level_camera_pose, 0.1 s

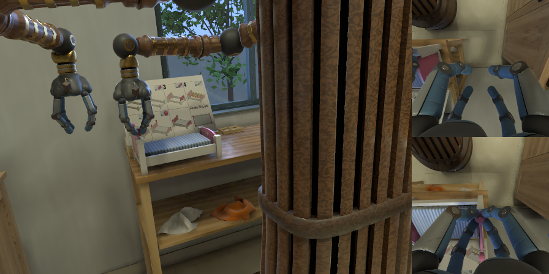R -259 212 962, 0 100 0, -91 0 42, 18, tips 0 -18 178, 18 0 178, 1 19 179, -20 0 178. L -459 180 948, 0 100 0, -42 0 -91, 61, tips 0 40 178, 40 0 179, 0 -41 179, -40 0 178. Base. Camera 1144, -2 26 97, 100 8 0
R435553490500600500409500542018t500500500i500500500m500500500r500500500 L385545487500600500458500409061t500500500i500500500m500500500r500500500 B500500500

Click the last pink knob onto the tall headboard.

R435553490500600500409500542003t501517490i475499485m500474484r524499485 L385545487500600500458500409060i501501501m501500499
